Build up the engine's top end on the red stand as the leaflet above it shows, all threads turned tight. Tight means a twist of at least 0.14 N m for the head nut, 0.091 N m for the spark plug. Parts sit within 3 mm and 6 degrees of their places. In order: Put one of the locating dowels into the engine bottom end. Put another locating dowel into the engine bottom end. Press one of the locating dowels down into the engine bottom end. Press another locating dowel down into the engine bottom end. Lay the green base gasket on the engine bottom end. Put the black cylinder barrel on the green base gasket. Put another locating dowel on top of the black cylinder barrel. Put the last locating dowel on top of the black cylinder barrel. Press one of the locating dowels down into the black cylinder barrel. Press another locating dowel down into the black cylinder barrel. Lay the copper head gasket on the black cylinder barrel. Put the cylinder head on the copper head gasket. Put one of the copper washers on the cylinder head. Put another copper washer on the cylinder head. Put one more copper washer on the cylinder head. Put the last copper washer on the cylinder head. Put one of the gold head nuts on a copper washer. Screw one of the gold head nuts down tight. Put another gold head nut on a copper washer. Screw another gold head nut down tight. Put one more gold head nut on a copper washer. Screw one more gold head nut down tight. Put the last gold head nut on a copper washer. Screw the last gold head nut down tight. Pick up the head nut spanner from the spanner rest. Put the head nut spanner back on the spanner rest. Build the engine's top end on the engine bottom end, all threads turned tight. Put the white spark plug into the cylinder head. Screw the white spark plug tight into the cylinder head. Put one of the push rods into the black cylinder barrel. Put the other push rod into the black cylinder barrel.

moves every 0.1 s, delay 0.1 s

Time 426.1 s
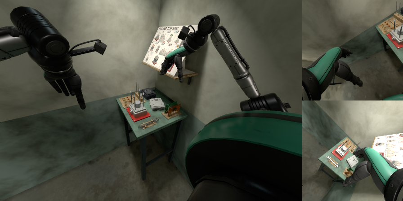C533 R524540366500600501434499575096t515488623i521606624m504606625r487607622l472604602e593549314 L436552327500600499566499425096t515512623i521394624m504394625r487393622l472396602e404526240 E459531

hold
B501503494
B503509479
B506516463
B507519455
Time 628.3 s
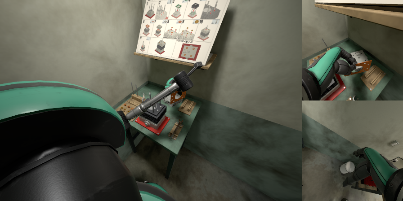C542 R640537214501600500570499571096t515488623i521606624m504606625r487607622l472604602e593546142 L534590373541585533556506417000t515458623i524448625m507448625r490458556l478458551e456591315 E545539

L475484508514511498500
L475485506514511499500
L475488505515511499500e448484491
L476490504515510498500e449482487
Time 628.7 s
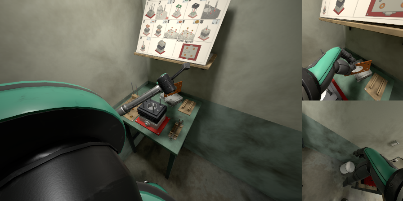C542 R640537214501600500570499571096t515488623i521606624m504606625r487607622l472604602e593546142 L525584377549576542543521412000t515458623i524448625m507448625r490458556l478458551e437588313 E545539

L477492502514510498500
L477493500514510498500
L477496499514510499500
L478498498515509499500
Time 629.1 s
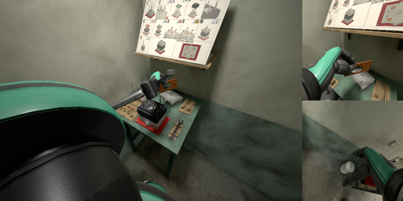C542 R640537214501600500570499571096t515488623i521606624m504606625r487607622l472604602e593546142 L516580378558566549530538413000t515458623i524448625m507448625r490458556l478458551e418581306 E545539

L478499496516509498500
L479500494516509498500
L480500492515508498500e488506457
L483499491515508498500e496511458
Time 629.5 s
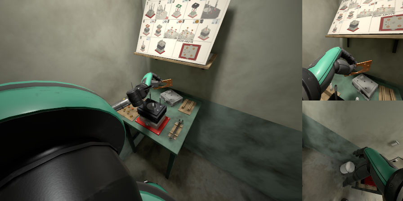C542 R640537214501600500570499571096t515488623i521606624m504606625r487607622l472604602e593546142 L507578377566553553520556420000t515458623i524448625m507448625r490458556l478458551e407581290 E545539

L486498490515508498500
L489497489515507499500
L491496487515507498500
L493495486515507498500
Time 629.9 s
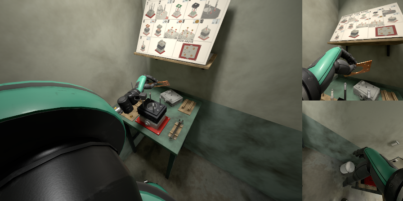C542 R640537214501600500570499571096t515488623i521606624m504606625r487607622l472604602e593546142 L501577373572540556513572431000t515458623i524448625m507448625r490458556l478458551e408587273 E545539

L496496484515507498500
L498496483515507498500
L497497482515506498500t508460474m497522486r500499499
L495500482516506498500
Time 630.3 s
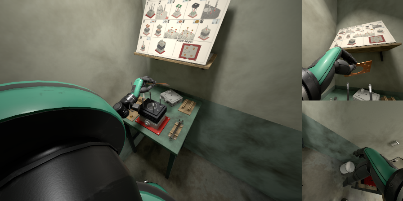C542 R640537214501600500570499571096t515488623i521606624m504606625r487607622l472604602e593546142 L499575367578527556509584447000t515457623i524448625m507447625r490458556l478458551e427600255 E545539

L493502482516507497500e535507484
L491504482516507497500e519503492
L489505482517506497500e507501496
L487508483517506496500e500501500
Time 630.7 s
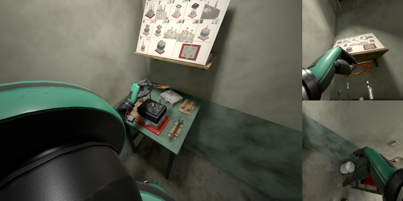C542 R640537214501600500570499571096t515488623i521606624m504606625r487607622l472604602e593546142 L496575359584513553507594466000t515458623i524448625m507448625r490457556l478458551e442604247 E545539

L486510483517507496500e494500504
L485513484516507497500e490499507
L484515485515506497500e487498509
L486517488512505497500e485498510
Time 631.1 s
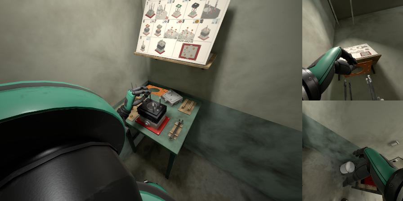C542 R640537214501600500570499571096t515488623i521606624m504606625r487607622l472604602e593546142 L491579352588497547510599488000t515458623i524448625m507448625r490457556l478458551e442604247 E545539

L491518492509503498500e484498510
L496515497e487498508
L499511500501501500500e490498506
L500506500
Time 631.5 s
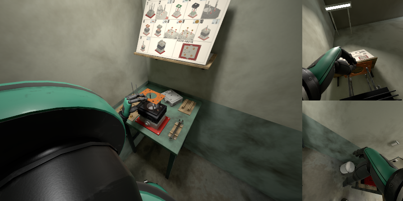C542 R640537214501600500570499571096t515488623i521606624m504606625r487607622l472604602e593546142 L487586348590489543512599500000t515458623i524448625m507448625r490457556l478458551e437603250 E545539

hold
hold
hold
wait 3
L499500500501500499500
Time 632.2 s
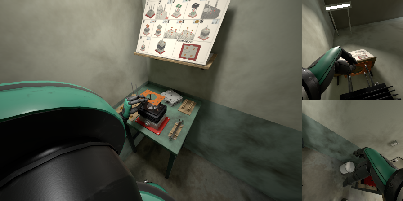C542 R640537214501600500570499571096t515488623i521606624m504606625r487607622l472604602e593546142 L487587348590489542512599500000t515458623i524448625m507448625r490457556l478458551e435603251 E545539

L499501500502500498500e497500504
L500502501503500496500e497500507
L501503501504500495500
L500504501503500496500e500502507
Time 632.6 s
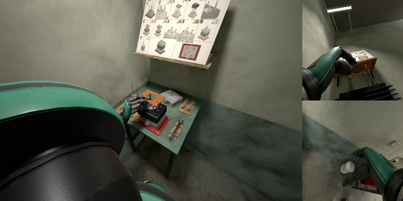C542 R640537214501600500570499571096t515488623i521606624m504606625r487607622l472604602e593546142 L487588348590484542516599503000t515458623i524448625m507448625r490457556l478458551e434603252 E545539

L500505500502500497500e496500506
L500504500e494499505
L500504500e494498504
L500505500e493498504
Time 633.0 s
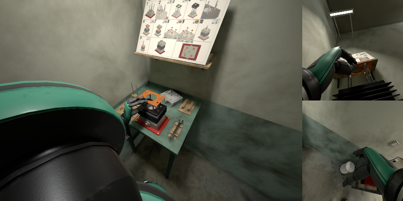C542 R640537214501600500570499571096t515488623i521606624m504606625r487607622l472604602e593546142 L487589348589480541519598506000t515458623i524448625m507448625r490457556l478458551e434603255 E545539

L500504500e493498504
L500503500e493498503
L500502500e493497503
Lt508460475m497522485e496498502
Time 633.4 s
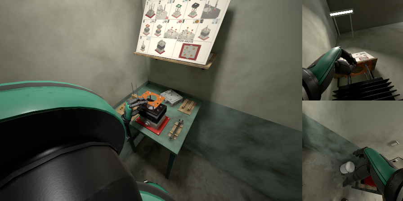C542 R640537214501600500570499571096t515488623i521606624m504606625r487607622l472604602e593546142 L487591348589480541519598505000t515458623i524448625m507448625r490457556l478458551e431602256 E545539

hold
hold
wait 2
L500502500501500499500e498500502
L500505500e496499504
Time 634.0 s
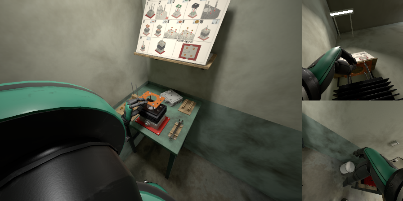C542 R640537214501600500570499571096t515488623i521606624m504606625r487607622l472604602e593546142 L487591348589480541519598505000t515458623i524448625m507448625r490457556l478458551e430602257 E545539

L501508500501499500500e495499506
L501510500501499502500e495498505
L500511500500499505500e493497503
L500509500500500508500
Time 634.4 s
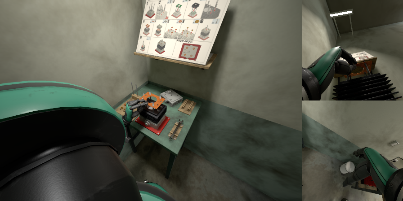C542 R640537214501600500570499571096t515488623i521606624m504606625r487607622l472604602e593546142 L488595348589480542519598507000t515458623i524448625m507448625r490457556l478458551e428601259 E545539

L500508500499500510500
L500506500499500511500
L500504499499500510500
L501502499500500508500t506469483i495519490m498518489
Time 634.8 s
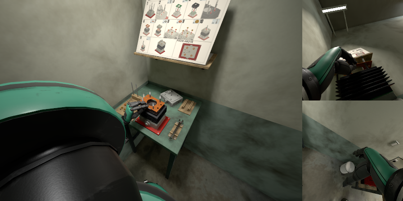C542 R640537214501600500570499571096t515488623i521606624m504606625r487607622l472604602e593546142 L488598348590492542506600506000t515458623i524448625m507448625r490457556l478458551e424599259 E545539

Lt502489496i498507498m499506497
L501500500500500502500t500501500i500499500m500499500
L501500500t500501500i500499500
Lt500501499i500499499m500498499
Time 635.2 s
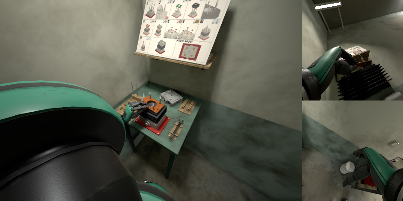C542 R640537214501600500570499571096t515488623i521606624m504606625r487607622l472604602e593546142 L488599348591499542498600506000t515459624i524447626m506447625r490457556l478458551e421597258 E545539

Lt500501499i500498499m500498499
Lt500505499i500495499m500494500r500501501l500501501
Lt500507501i500493500m500494501r500501502l500500503
Lt501507501i500495500r500502506l500501504
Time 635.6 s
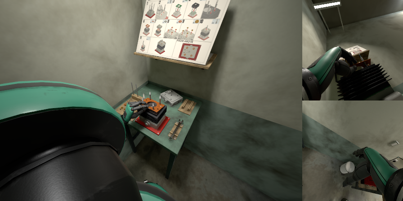C542 R640537214501600500570499571096t515488623i521606624m504606625r487607622l472604602e593546142 L488599348591499542498600506004t515462623i524444625m506444624r490457556l478458551e421597258 E545539

Lt501506501r500501504
Lt500506501l501502505
L500501499r500502503l501502503
L499501498r500502503l501501503
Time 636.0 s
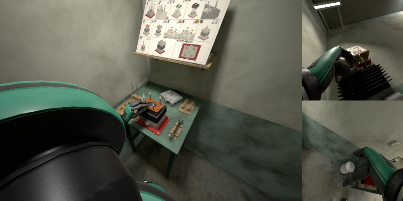C542 R640537214501600500570499571096t515488623i521606624m504606625r487607622l472604602e593546142 L488599348591499542498600506012t515466623i524439625m506439625r490459561l478460556e421597258 E545539

L497501497t500506502r500501503
L496500495
L494500491
L491499488r500499501
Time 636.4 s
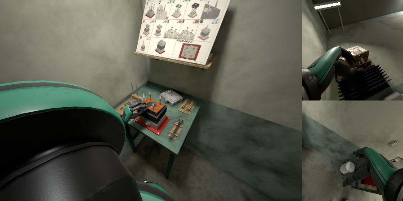C542 R640537214501600500570499571096t515488623i521606624m504606625r487607622l472604602e593546142 L487599346591499542498600506015t515469625i524439625m506439625r490461564l479461559e420596257 E545539

L489497486t500501500e491490488
L489496485t500498499r500499501e486487490
L492497487t500496499e488489493
L494498492t500496499e494494494
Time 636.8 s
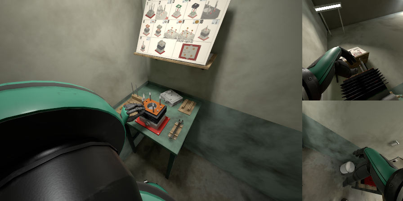C542 R640537214501600500570499571096t515488623i521606624m504606625r487607622l472604602e593546142 L483598341591500542498600506017t515471625i524439625m506439625r490460565l479461559e417593252 E545539

L497498496e498497497
Le499499499
hold
hold
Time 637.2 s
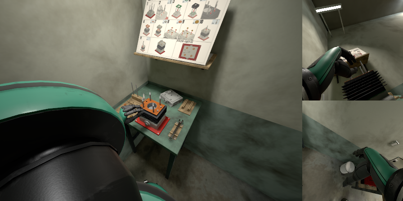C542 R640537214501600500570499571096t515488623i521606624m504606625r487607622l472604602e593546142 L481598339591499542498600506014t515468624i524439625m506439625r490460566l479461559e415591251 E545539

hold
R500499500
R500495500e500496501 L500495500e498495502
R499487499e501491502 L500487500e495486503
R499478499e501484503 L500478500e493478503
R499473500e502478503 L499474500e492474503
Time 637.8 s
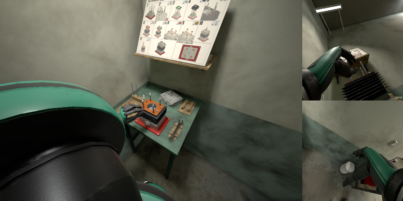C541 R640537214501600500570499571096t515488623i521606624m504606625r487607622l472604602e594546142 L482597339591499542498600506013t515468624i524439625m506439625r490460566l479461559e414591251 E545539

R500473500e502477503 L500473500e493474502
R500476500e501478502 L500475500e495476502
R500479501e500481502 L500479500e496477502
R501480501e500481502 L500480500e496477503
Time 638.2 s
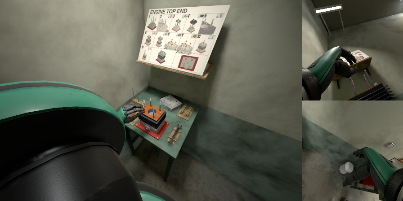C541 R642536216501600500570499571096t515488623i521606624m504606625r487607622l472604602e596547145 L484596341591499542498600506013t515468624i524439625m506439625r490460566l479461559e413590254 E545539

R501480501e501483503 L500480500e496477503
R500483501e501487504 L500483500e497478504
R500489501e501494506 L500489500e499482505
Re501501506 Le499490504
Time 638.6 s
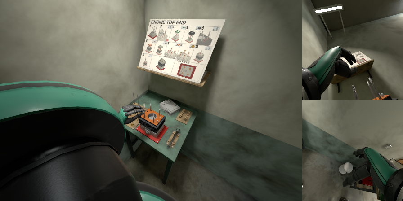C540 R643537217501600500570499571096t515488623i521606624m504606625r487607622l472604602e598549148 L485598342591499542498600506013t515468624i524439625m506439625r490460566l479461559e413590256 E545539

hold
hold
L500499500
hold
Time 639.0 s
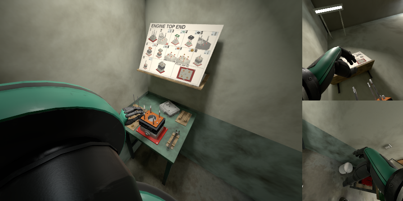C540 R643539217501600500570499571096t515488623i521606624m504606625r487607622l472604602e598552150 L485600342591499542498600505013t515468624i524439625m506439625r490460566l479461559e413590258 E545539

E498505
E495516
E493525
E493523
